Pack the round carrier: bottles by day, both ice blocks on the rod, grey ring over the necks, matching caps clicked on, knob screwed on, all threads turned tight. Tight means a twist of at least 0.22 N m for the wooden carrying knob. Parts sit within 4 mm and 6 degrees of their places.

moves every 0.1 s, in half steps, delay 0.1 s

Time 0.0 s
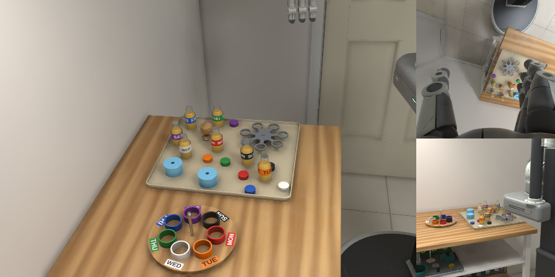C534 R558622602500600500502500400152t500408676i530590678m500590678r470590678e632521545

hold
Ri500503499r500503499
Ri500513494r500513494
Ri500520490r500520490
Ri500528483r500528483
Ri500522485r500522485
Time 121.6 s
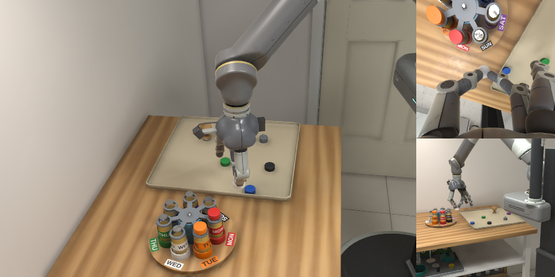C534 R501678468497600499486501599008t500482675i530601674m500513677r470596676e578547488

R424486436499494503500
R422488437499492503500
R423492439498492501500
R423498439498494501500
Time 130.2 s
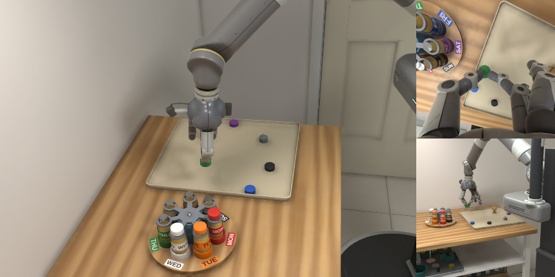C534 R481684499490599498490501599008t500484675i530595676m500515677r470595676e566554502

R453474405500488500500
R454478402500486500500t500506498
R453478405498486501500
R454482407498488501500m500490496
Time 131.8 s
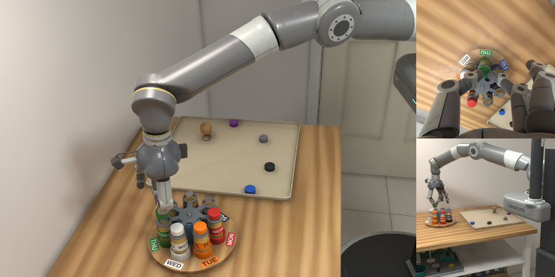C534 R457680450491599495469501595008t500483675i530593676m500515677r470593677e555588482

R502516499
R500516500
R501516502
R500516500
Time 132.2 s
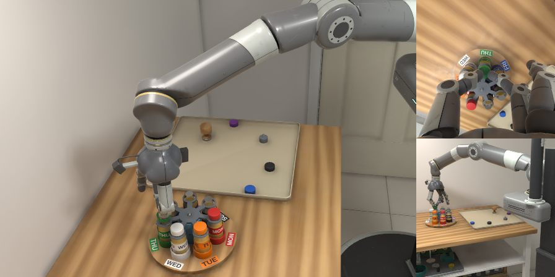C534 R457684449491599495469501595008t500483675i530595676m500514677r470595677e554589482

R500516500
R501520502t500507497m500488495
Rt500509497m500486494
Rt500511496m500483493
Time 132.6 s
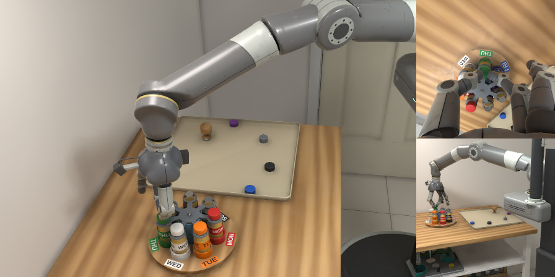C534 R457685449490599495468502595008t500483675i530595676m500515677r470595677e554589482

R500520500t500513495m500481492
Rt500515494m500479491
Rm500478490
R501516502
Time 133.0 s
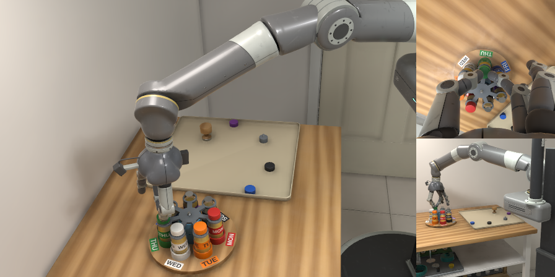C534 R457685450490599495468502595008t500483675i530595676m500515677r470595677e554590482

R501508502t500508496i500508496m500486494r500508496
R500500500t500494499i500517491m500503499r500517491
R500494500t500485501i500527483m500515501r500528482
R501490502t500483502i500523484m500518502
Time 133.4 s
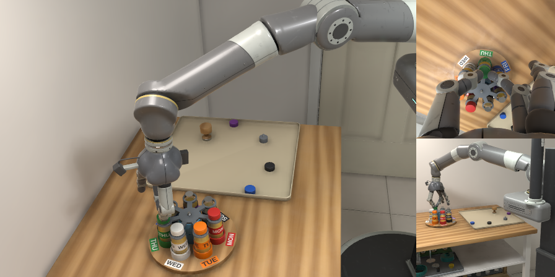C534 R457685449491599495469502595008t500483674i530602673m500514676r470602673e554589482

R504480503500498500500i500513490r500512491
R511476508500496500500t500494501i500505495m500506501r500505495
R527478525500492500500t500498500
R548486542500486500500i500502498e523412527
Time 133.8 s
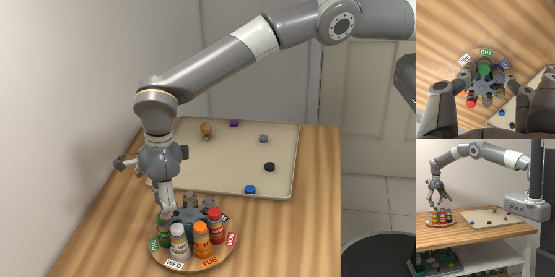C534 R458681450491599495467502594041t500467676i530623658m500531678r470623659e555585482

R565492554500482500500i500503497e530404537
R575500562500480500500i500503497
R580504566500478500500i500505496
R582504566501478497500i500503497
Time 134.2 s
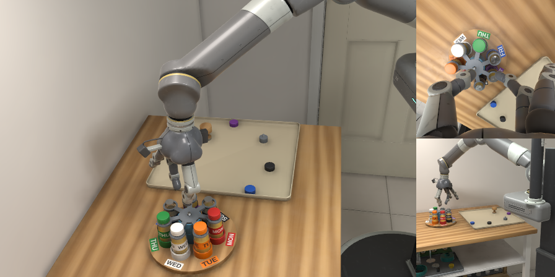C534 R471680462490599494455501589041t500467676i530621661m500531678r470624657e562565489

R581506568501478497500
R580508566501478497500i500504496
R577514566501480497500
R576522564499480498500i500505496
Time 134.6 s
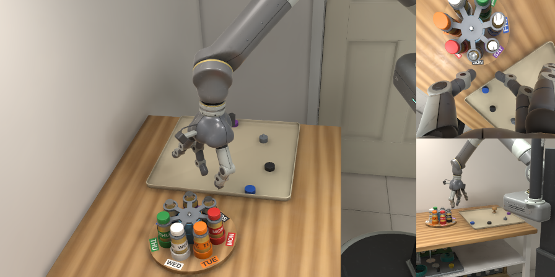C534 R489681476491599492440501580041t500467676i530620661m500531678r470625657e570551499

R574534563499480498500i500505496
R569546558501480497500
R555560547501484497500
R539570532499490498500
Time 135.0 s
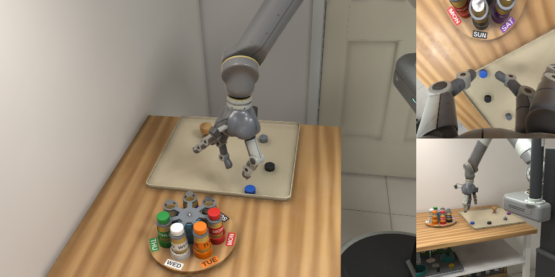C534 R505688490493599491428501570041t500467676i530624658m500531678r470625657e573545509

R522562518500494500500
R509544509
R504522503
R500508500
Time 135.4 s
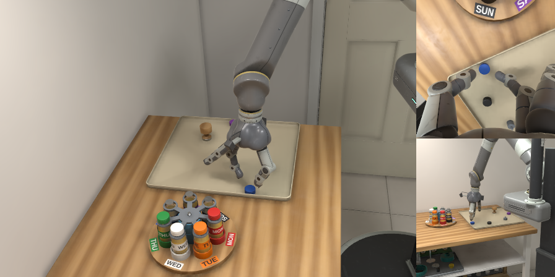C534 R511701494494599491424501565041t500467676i530623658m500531678r470625657e568550512

hold
hold
R502508499t500502500m500498500
R502516499501500497500t500505500m500495500
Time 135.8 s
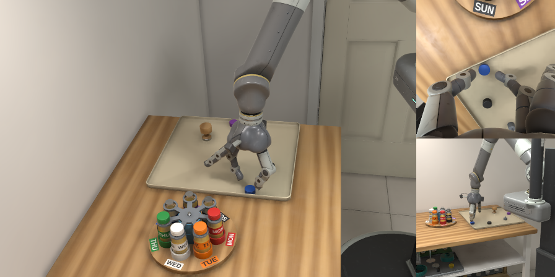C534 R511703494494599491425501566041t500467676i530623658m500531678r470625657e568551512

R500520500m500495500
R500520500500500500500t500505500m500495500
R500512500t500505500m500495500
Rt500505500m500495500
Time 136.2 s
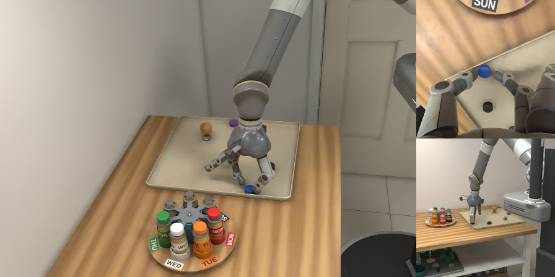C534 R511707494495599491425502566030t500472676i530623658m500526678r470625657e565553511

Rt500505500m500495500
Rt500505500m500495500
Rt500505500m500495500
Rt500505500m500495500
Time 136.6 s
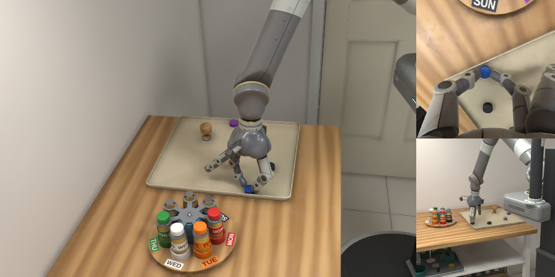C534 R511707494495599491425502566019t500478676i530623658m500520678r470625657e565554512

Rt500501500m500498500
Rt500505498i500500499m500492497r500498502
Rt500504498i500498501r500496504
Rt500506498i500498502m500491497r500495504
Ri500499500r500493505
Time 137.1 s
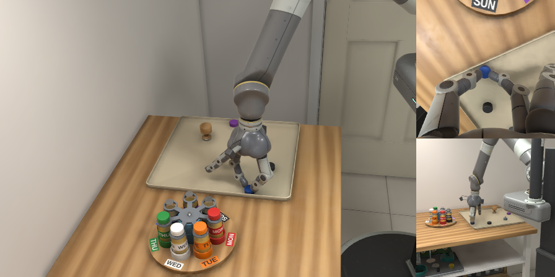C534 R511707494495599491425502566011t500481675i530620661m500515677r470623658e565554512

Rt500504499i500501499m500493498r500493505
Rt500504499i500499500m500492497r500495504
Rt500505498i500501499m500490496r500496503
Rt500506498i500501499m500489496r500495504
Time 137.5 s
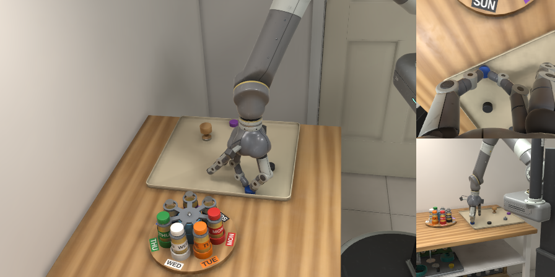C534 R511707494495599491425502566008t500483675i530615665m500514677r470615664e565554512

R502500499m500488495r500494504
R502498499t500507497i500502498m500487494r500494504
R500496500
R498492501t500509497i500502498m500485494r500496502
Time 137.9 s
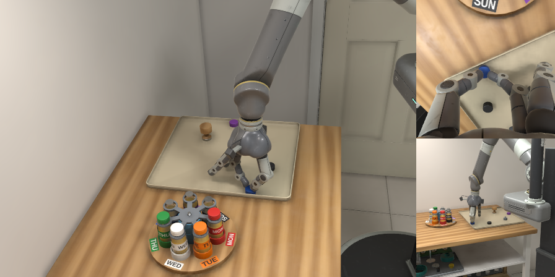C534 R511706494495599491425502566008t500483675i530612668m500514677r470609668e565553512

R498482501t500510496i500503498m500484493r500496502
R496468497500502500500t500511496i500503498m500483493r500496502
R483448488500506500500t500512495i500503498m500483492r500496502
R465434477500510500500t500513495m500482492r500496502
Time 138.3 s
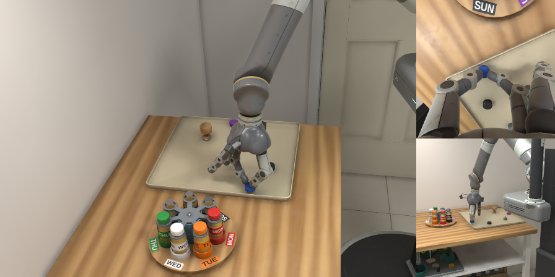C534 R511702494494599491425502566008t500482675i530611668m500513677r470605671e567551511

R444432465500514500500t500514494i500499501m500481491r500496502
R430438458502520499500i500498501m500479490r500496502
R422448451502522499500t500515493m500478489r500496502
R418458448500524500500i500498501r500496502e483526468
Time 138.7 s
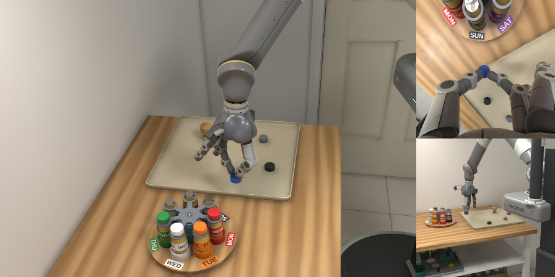C534 R499688487493599492433502574008t500482675i530610669m500513677r470600673e571548505

R415462447500524500500i500495503r500497502
R415466447500524500500i500493504r500497502
R414472443501524502500
R415478445499524503500i500495503
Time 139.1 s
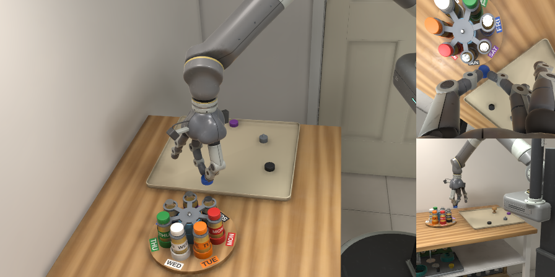C534 R481679476493600493448502585008t500482675i530606671m500513677r470596675e566556497

R417492450499524503500i500495502
R426506455499522503500
R451520470499514503500
R478526486i500496502
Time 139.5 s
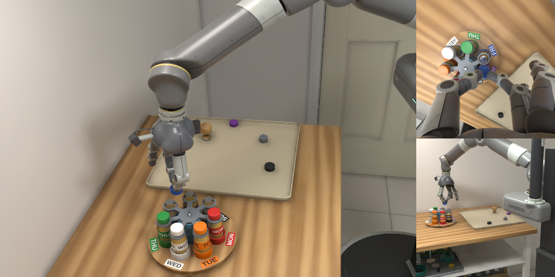C534 R463677464492600495465502594008t500482675i530599675m500513677r470595676e558572489

R493516499
hold
R500498500500500500500
R500500500
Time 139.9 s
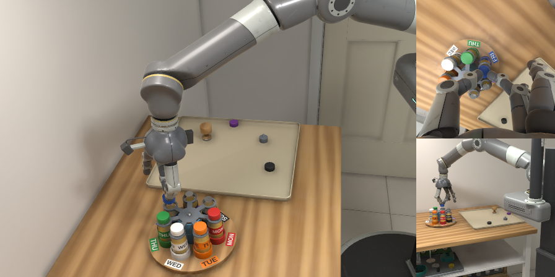C534 R460680463491599495467502594008t500482675i530595676m500513677r470595676e556577488

hold
hold
R501506502
R499512503
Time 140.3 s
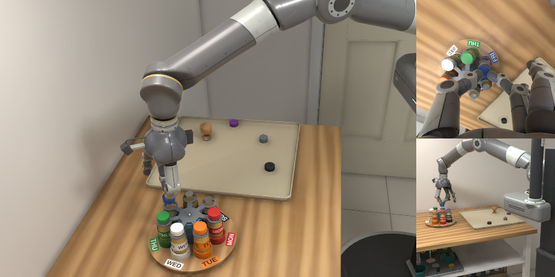C534 R460680463491599495467502594008t500482675i530595676m500513677r470595676e556577488

R499516503
R501516502
R500516500
R500516500
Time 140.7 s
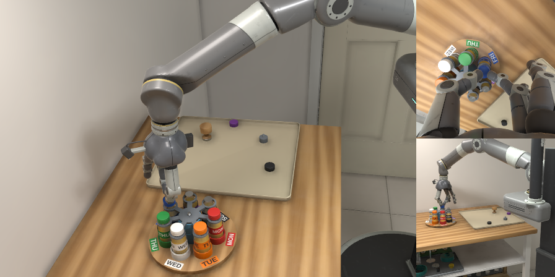C534 R460684463491599495467502594008t500482675i530595676m500513677r470595676e555579488

R500516500
R500520500
R500520500
hold
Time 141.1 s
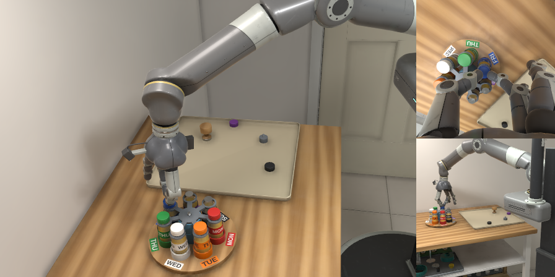C534 R460685463490599495467502594008t500482675i530595676m500513677r470595676e555580488

hold
R503508501t500513495i500502498m500481491r500503499
R503500501t500502498i500514492m500495496r500514493
R500496500t500489500i500522487m500511500r500524485
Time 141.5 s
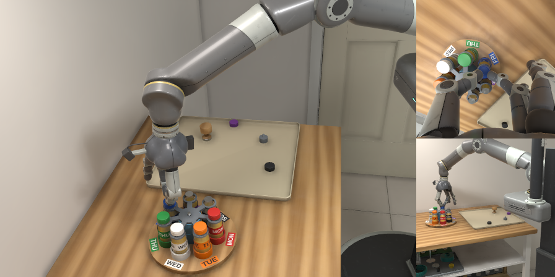C534 R460685463491599495467502594008t500482675i530595676m500513677r470596676e555579488

R501490502t500484501i500521487m500517501r500521486
R502480504t500484502i500515489m500519503r500515489
R504474514500498500500t500491501i500511491m500511502r500509492
R516480543500492500500
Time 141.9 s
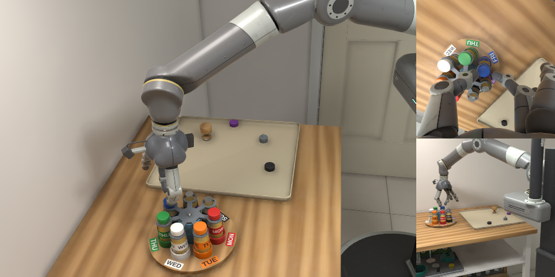C534 R460683463491599495467502594034t500470675i530618662m500527678r470619661e556578488

R526492574500486500500i500504497m500501500
R534500592500482500500r500502499
R537506598500480500500
R536510600499482498500
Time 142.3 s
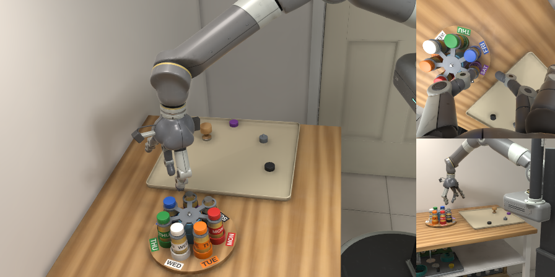C534 R465680477491599494458501591041t500467676i530625656m500531678r470625656e558568496

R536512600499482498500
R537512602500482500500
R538510599502482499500
R538510599501480497500
